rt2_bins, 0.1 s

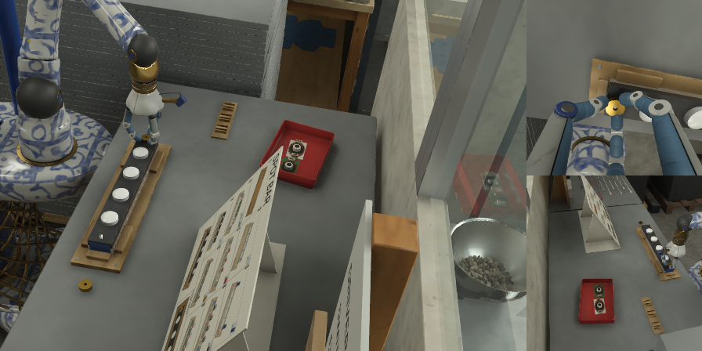R 345 -43 67, 1 -1 -100, -39 -92 0, 20, tips 0 -18 146, 18 6 146, -12 12 145. Base. Camera 652 -1353 1110, 0 76 -65, 99 8 10

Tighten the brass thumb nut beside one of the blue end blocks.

0 128 128 128 128 128 121 247 129 128 127 127 129 128 128 127 128 128 128 128
